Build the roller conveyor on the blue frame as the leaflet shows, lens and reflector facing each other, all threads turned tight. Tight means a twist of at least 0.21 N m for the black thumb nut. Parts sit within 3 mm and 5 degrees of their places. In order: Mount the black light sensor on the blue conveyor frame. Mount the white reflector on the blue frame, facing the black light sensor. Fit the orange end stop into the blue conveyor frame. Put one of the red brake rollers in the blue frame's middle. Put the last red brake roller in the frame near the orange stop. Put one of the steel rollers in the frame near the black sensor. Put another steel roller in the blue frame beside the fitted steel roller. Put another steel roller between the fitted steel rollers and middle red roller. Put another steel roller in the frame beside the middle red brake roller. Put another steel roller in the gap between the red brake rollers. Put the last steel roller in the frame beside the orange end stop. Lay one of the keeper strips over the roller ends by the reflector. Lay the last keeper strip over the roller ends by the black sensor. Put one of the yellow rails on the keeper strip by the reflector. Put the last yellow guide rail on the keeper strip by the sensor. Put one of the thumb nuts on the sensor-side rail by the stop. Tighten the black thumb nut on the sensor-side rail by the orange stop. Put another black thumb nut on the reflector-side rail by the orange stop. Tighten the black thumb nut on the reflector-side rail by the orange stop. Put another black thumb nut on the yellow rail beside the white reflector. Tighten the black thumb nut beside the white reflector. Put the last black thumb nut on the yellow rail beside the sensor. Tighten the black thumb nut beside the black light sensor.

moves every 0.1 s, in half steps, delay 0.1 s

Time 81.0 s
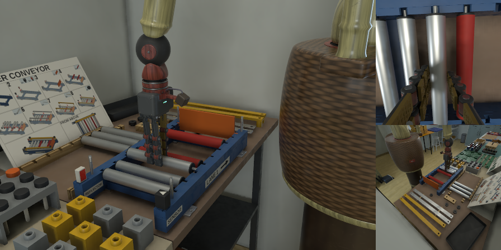C523 R479610455500600500549500587029e513441450

R504514501
R504510499
R502504498
R502498500
hold
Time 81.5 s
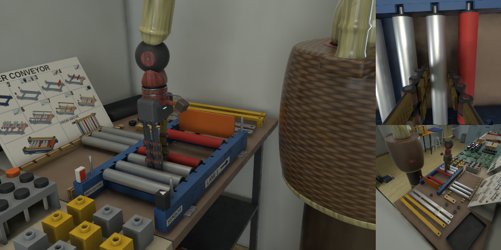C523 R479613455500600500549500587029e512444450

hold
hold
R502498500500500502510
R502498500500500502505
R504496499500500500500
hold
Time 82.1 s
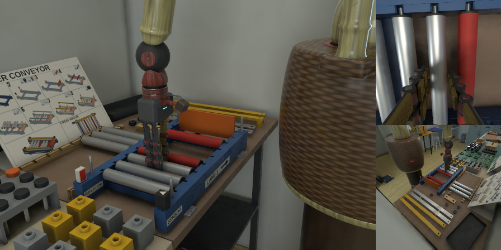C523 R479613455500600500549500587030e512444451

hold
R502498500
hold
R502496500
hold
hold
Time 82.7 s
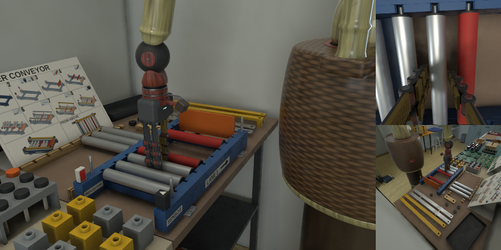C523 R479613455500600500549500587034e512444451

hold
R502478500
R500460502
R488448516
R473448535
R448460556
